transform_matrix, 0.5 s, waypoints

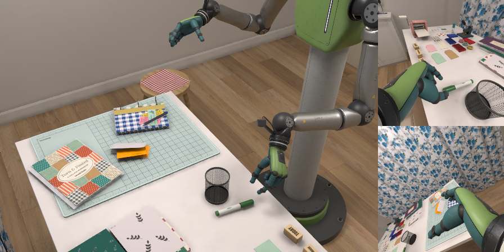R 513 -268 305, 46 84 -28, 87 -49 -2, 96, tips 15 -12 123, 21 106 124, 4 106 125, -13 107 122, -28 104 102. L 600 342 79, 62 -11 -78, -17 -98 0, 20, tips 15 -22 125, 15 -71 126, 7 -43 75, -10 -40 66, -22 -39 60. Camera 1246 1054 1092, -38 -68 -63, -87 49 -1
right matrix: 0.151 0.874 0.462 0.513 0.236 -0.485 0.842 -0.268 0.960 -0.018 -0.280 0.305; gripper: 0.096; thumb: 0.015 -0.012 0.123; index: 0.021 0.106 0.124; middle: 0.004 0.106 0.125; ring: -0.013 0.107 0.122; little: -0.028 0.104 0.102
left matrix: 0.768 -0.173 0.617 0.600 -0.133 -0.985 -0.111 0.342 0.627 0.003 -0.779 0.079; gripper: 0.020; thumb: 0.015 -0.022 0.125; index: 0.015 -0.071 0.126; middle: 0.007 -0.043 0.075; ring: -0.010 -0.040 0.066; little: -0.022 -0.039 0.060

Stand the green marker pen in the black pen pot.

left matrix: 0.767 -0.144 0.625 0.629 -0.110 -0.990 -0.093 0.341 0.632 0.002 -0.775 0.012; gripper: 0.021; ring: -0.011 -0.041 0.065; little: -0.021 -0.039 0.059
